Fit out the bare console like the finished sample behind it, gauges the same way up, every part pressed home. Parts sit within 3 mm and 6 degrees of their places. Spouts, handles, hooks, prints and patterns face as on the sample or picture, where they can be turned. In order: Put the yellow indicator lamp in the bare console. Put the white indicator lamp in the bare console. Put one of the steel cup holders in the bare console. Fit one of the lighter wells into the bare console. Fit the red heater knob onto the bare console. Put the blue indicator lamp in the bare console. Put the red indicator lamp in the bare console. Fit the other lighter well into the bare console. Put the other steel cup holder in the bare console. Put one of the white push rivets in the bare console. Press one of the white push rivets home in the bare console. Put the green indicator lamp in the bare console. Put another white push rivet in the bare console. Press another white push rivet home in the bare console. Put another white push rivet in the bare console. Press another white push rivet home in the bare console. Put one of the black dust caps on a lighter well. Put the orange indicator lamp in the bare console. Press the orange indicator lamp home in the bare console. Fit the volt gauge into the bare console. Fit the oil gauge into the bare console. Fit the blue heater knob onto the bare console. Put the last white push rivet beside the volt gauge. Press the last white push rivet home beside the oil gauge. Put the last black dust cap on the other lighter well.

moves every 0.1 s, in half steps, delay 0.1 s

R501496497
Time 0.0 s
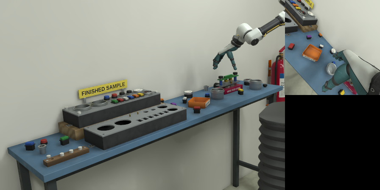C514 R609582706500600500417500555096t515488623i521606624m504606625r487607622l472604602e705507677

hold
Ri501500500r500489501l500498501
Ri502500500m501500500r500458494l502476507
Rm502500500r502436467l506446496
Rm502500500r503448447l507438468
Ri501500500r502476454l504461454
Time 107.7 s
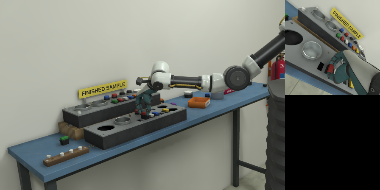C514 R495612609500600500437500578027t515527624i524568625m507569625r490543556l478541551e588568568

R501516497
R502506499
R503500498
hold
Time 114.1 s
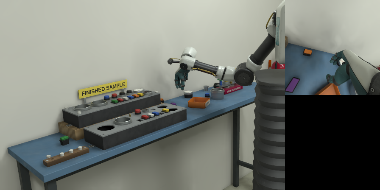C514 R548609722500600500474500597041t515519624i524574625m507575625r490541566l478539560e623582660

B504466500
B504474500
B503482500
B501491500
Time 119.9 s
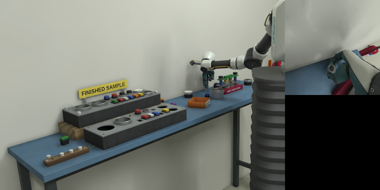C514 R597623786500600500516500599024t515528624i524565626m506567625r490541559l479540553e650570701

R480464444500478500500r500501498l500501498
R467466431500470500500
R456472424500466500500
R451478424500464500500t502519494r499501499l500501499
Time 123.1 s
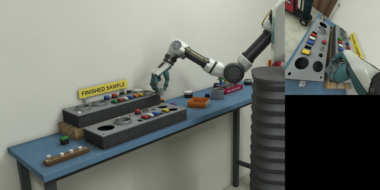C514 R514597658501600500411501455023t515528624i524565626m506567625r490543556l478542551e602574642

R457520430501466502500
R468534447501476502500
R480544465500484500500
R492538484
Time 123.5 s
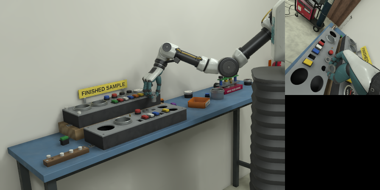C514 R506603645501600500423501436023t515528624i524565626m506567625r490543556l478542551e596568639

R498524494499498503500t503519495
R503510498
hold
hold
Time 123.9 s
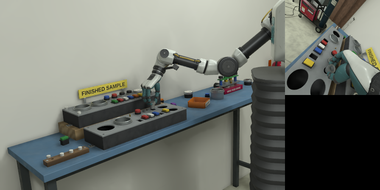C514 R505609644500600500424500435023t515528624i524565626m506567625r490543556l478542551e597569639

hold
R502502496
R504506495
R504508495
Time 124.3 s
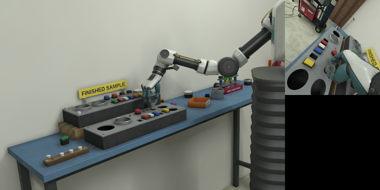C514 R505610643500600500424500435023t515528624i524565626m506567625r490543556l478542551e597569639

R502506499
hold
hold
Rt502524492i498488496m500489496
R501498497t502523492l500500501
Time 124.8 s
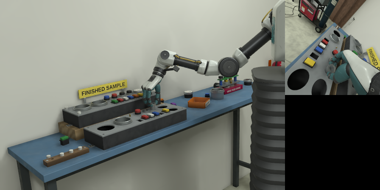C514 R505610643500600500424500435023t515528624i524565625m507567625r490543556l478542551e597569639

Rt501508498i499496499m500496499l500500501
Rt500499500i500501500m500501500l500500499
R503498498t500497500i500504500m500504500l500500499
Rt500495500i500505500m500506500
Rt500495500i500507500m500506500r500499502l500500503
Ri500504500m500503500r500498507l501499503
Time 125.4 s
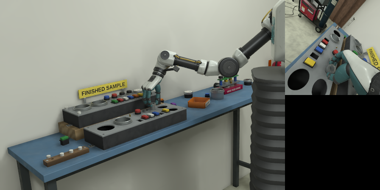C514 R505611643500600500424500435032t515523624i524569625m507571625r489543556l477542550e597570639

Rt500499500m500500501r500499505l501498506
R501494497m500499500l501499503
R501482497r500500502l501498505
R501472497
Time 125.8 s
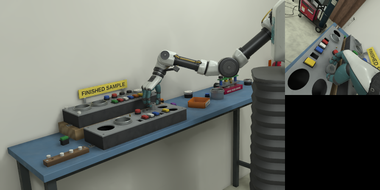C514 R505610643500600500424500435036t515521624i524573625m507573625r490541561l478540556e597569639

R502472499r500500502
R500478500r500500502l500500502
R500486500r500500502
hold
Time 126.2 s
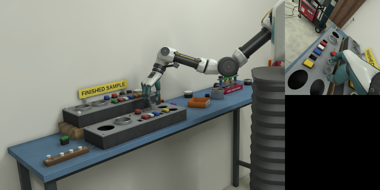C514 R505605644500600500424500435036t515521624i524573625m507572625r490541564l478539559e596568639

R501496497r500499501
Rt500505500i500494500m500495500r500499501l501500500
Rt500512500i500488500m500489500
Ri500488500m500489500
Rt500511500i500494500m500489500
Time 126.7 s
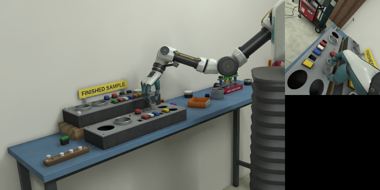C514 R505605644500600500424500435022t515528624i524565626m507566625r490540566l479539560e596568639

Rt500503500i500495500m500495500
Rt500503500m500496500
Rt500503499i499496499m500499499
Rt501511497i498493498m499495498r500501498l500500498
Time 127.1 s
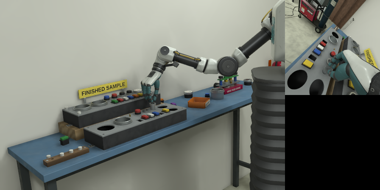C514 R505605644500600500424500435008t515535624i524558626m507558625r490540566l479539560e596568639

Rt500503499i499497499m500498499r501500500l500500499
R502504499t500507498i499496499m500496499r500500498l500500498
R502512499t499495502i501503501m500502502r500500501l500500501
R504516500
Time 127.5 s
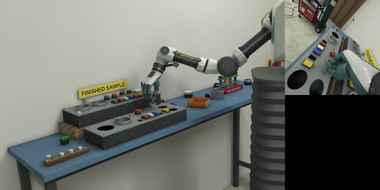C514 R505606644500600500424500435000t516542622i523554624m506554624r490540565l479539558e596569639

R504516500
R504522500i501503501m500502501r500500501
R504530502t499495501m500503501
R504536502i501504502
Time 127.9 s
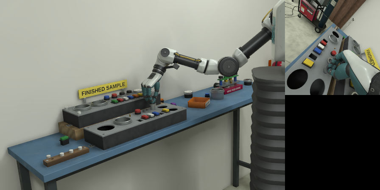C514 R505607644498600500424499435000t515538624i523554624m506554624r490540566l478539559e596569639

R503540501t499496501i501506502m501505502
R503542501t499496501i501507503m501506502
Ri501509503
Ri501511504m501507504
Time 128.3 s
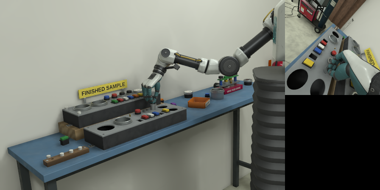C514 R505608644498600500424498435001t515536624i523551623m506554623r490540566l478539560e596569640

Rt499497501i502513504m501509504
Ri502515505m501510505
R500542500i502516505m501510506
R498544501i502517505m501511506
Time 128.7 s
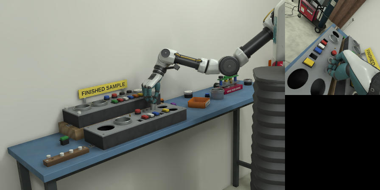C514 R505608644498600500424498435001t515536624i522550623m506553622r490540566l478539560e596568640

Ri503519506m501512507
Ri503520506m500513507
Ri503522506m500514508
Ri504524505m500516507
Ri504526505
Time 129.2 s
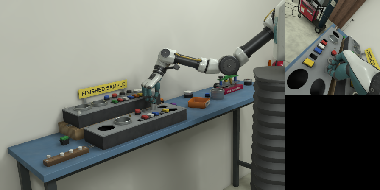C514 R505608644498600500424498435001t515535625i522550623m506553623r490540566l478539560e596568640

R500538500t498498500i504527505m501518508
R498530497i504528506m501518508
R500508493i501507501
R505496490i498487498m501511504
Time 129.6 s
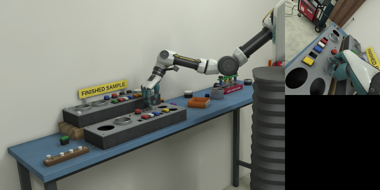C514 R504610645499600500424499435019t514534625i526577629m506560627r490540566l478539560e596568640

R506486491t501500500i498481497m501509503
R505480492t501502500i498485497m500499500
R502474496m499490496
R501480497t501502500m499489496
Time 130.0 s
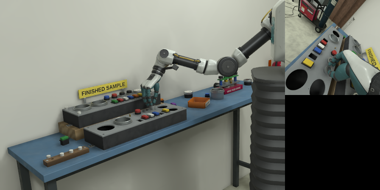C514 R505607643500600500424500435014t514535625i524559626m507568630r490540566l478539560e596568639

R502488499i500499500m500492496
hold
hold
hold
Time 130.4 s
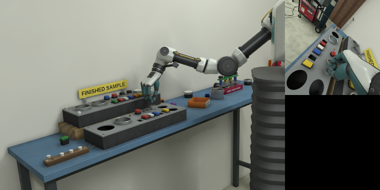C514 R505606644500600500424500435007t515536625i524558626m507558625r490540566l478539560e596568639

R499506498
R499516498
R500518500
R503518501
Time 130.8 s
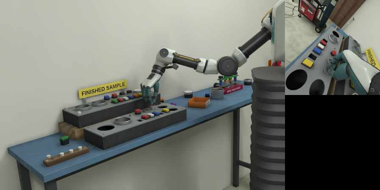C514 R504609644500600500424500435006t515536625i524558626m507558625r490540566l478539560e596568639

R504516500
R508520497
R509528499
R509534499t500502499
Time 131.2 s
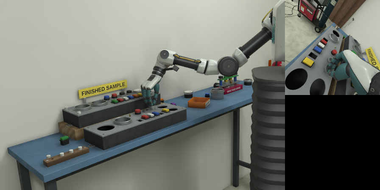C514 R505610644498600500424499435008t515535625i524557625m507558625r490540566l478539560e596569640

R507538500
R504538500
hold
R504522500t501503500i500502501
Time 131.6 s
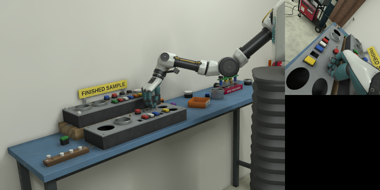C514 R505613644498600499424498435006t515535624i524555625m507556624r490540566l478539560e597569640

hold
Ri500503501m500502501
Rt501504499
R504528500
R503532501i500503501m500502501
Ri500504502m500502502
hold
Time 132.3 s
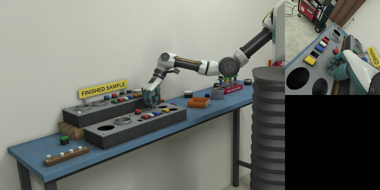C514 R505613644498600499424498435006t514535625i524556625m506557625r490540566l478539560e597569640

Rt502504499
Rt502505499i500505502m500503502
Ri500506502
R504536502t502506499i500507502m500504502
R504538502
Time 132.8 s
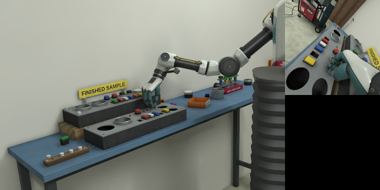C514 R505613644498600499424498435006t515535625i523555625m506556625r490540566l478539560e597569640

R506540501i501508502
Rt502507498m500505502
Ri501508502
Ri501508503
Ri501509503
Rt502507498
R506536501
R503524498m501505503
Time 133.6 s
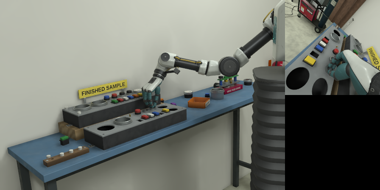C514 R505613644498600499424497435006t515535625i523556625m506557625r490540566l478539560e597569640

R502508496i502510503
R501480494t502507498
R506454498501498497500t501499499i501514502m500509502
R528448518502494499500t499479501i499516498m500517499
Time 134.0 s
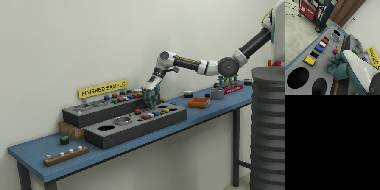C514 R505609644500600500425500434008t517541623i525566628m507563628r490540566l478539560e597569640

R554458539500490500500t498466502i499522498m500525498
R573476558500484500500t499460501i499526498m500528498
R580488568500482500500m500521499
R579496570500482500500t500485499
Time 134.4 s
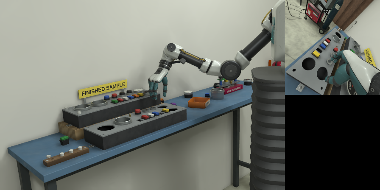C514 R519603656499600500432500427077t515502625i524594626m507593626r490540566l478539560e604576648

R579498570499482498500
R580500568501482497500
R582500568502482499500
R581500567500482500500
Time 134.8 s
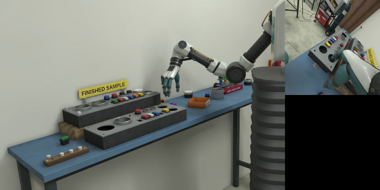C514 R536603672499600501442500418085t515497624i523597625m507597626r490540566l478539560e616582664

R581500569499482498500
R578500569499482498500
R581502569499482498500
R580502568500482500500
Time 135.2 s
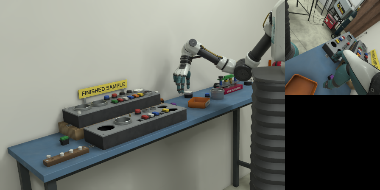C514 R554604688500600500454500411085t515497624i523597625m507597626r490540566l478539560e632580683

R580500568500482500500
R580500568500482500500
R580500568499482498500
R581500569499482498500
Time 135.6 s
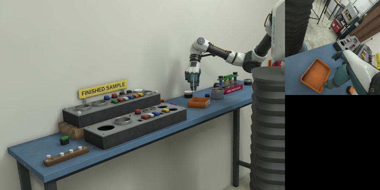C514 R572605704500600500467500406085t515497624i523597625m507597626r490540566l478539560e649571700

R580500568500482500500
R578502566500482500500
R580502568500482500500
R577506567500484500500
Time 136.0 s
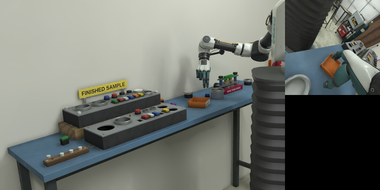C514 R589606719499600500481500402085t515497624i523597625m507597626r490540566l478539560e662558711

R573510562502484499500
R564516554501486497500
R548518541499490498500
R530520524500494500500
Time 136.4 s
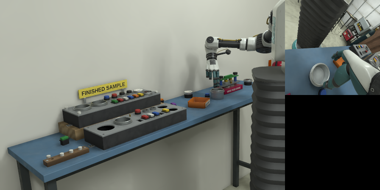C514 R603609732500600499491499400085t515497624i523597625m507597626r490540566l478539560e667552714

R514516507502496499500
R504508500
R501500497
R501498497
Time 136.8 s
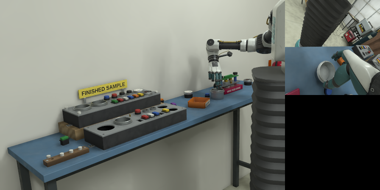C514 R605612733500600500493500400085t515497624i523597625m507597626r490540566l478539560e667553714

hold
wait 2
R499504498
R497512499
R499518498
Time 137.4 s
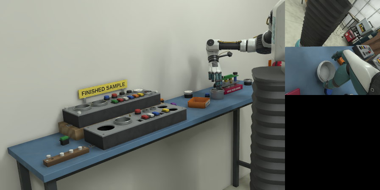C514 R605613734500600500492500400085t515497624i523597625m507597626r490540566l478539560e666554713

R499522498
R499518498
R501510497
R501502497
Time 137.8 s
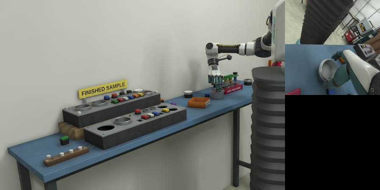C514 R604618734500600500493500400085t515497624i523597625m507597626r490540566l478539560e664558711

hold
hold
Rt500507500i500494500m500495499
R501498497t500513500i500488500m500489499
Rt500513500m500489500
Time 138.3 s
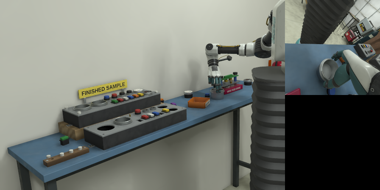C514 R604619734500600500493500400074t515502624i523591626m507592625r490540566l478539560e664558711

Rt500504500i500499500m500499500
Rt501519500i499494501m499493500r500500498l501500498
Rt502534496i499486500m499486498r500500497
Rt503542493i499481499m499481497l501500497
Rt502540493m500480497r500500497
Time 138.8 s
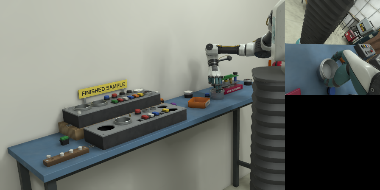C514 R604619734500600500493500400069t515506624i523589626m506591625r490540564l479539558e664558711

Rt503542492i499479499m500477496r500500497l501500497
hold
Ri498479498r500500497l500500498
R501496497l500500498
R500486496
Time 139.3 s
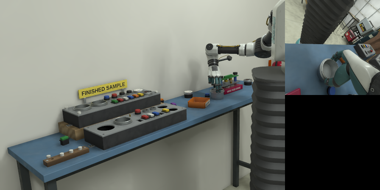C514 R604618734500600500493500400069t515506625i524588626m506591625r490540560l479539554e664558711

R493470490r500501497l500501498
R477454472500502500500
R462444453500504500500
R450444437500504500500
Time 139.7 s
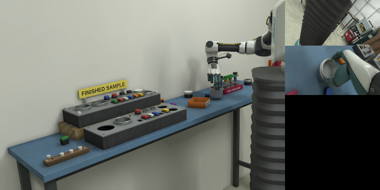C514 R601612730500600500491500400069t515506625i524588626m506591625r490541557l479540552e665555713

R444450429500506500500t504542491r500501499l500501499
R441454427500506500500
R439458428500506500500
R440460429r499502499
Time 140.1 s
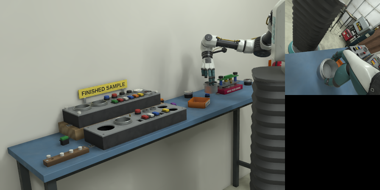C514 R589602715501600500487500401068t515506625i524588626m506591625r490542556l478541551e660560710

R443462430498504501500t503540492i498480499
R451466439498506501500t503538493i499481499m500478496
R461472451t503535494i499482499m500479496
R474480467501502502500t503534495i499483499m500480497
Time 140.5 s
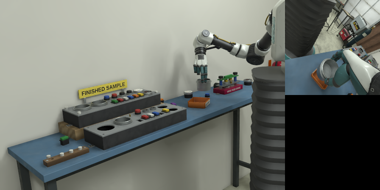C514 R577594701500600500484500401069t515506625i524589626m506591625r490543556l478541551e649567703

R486486478t503533495i498484499m500481497
R495492489t503532495
hold
Rt503534495i498483499m500480497
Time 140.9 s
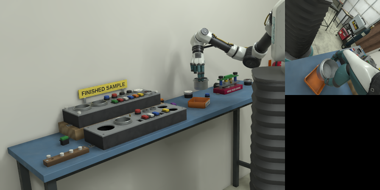C514 R574593697500600500483500401069t515506624i524589626m507591625r490543556l478541551e647569702

hold
Rt503535494i498482499
B503503502
B508508505
B515515508
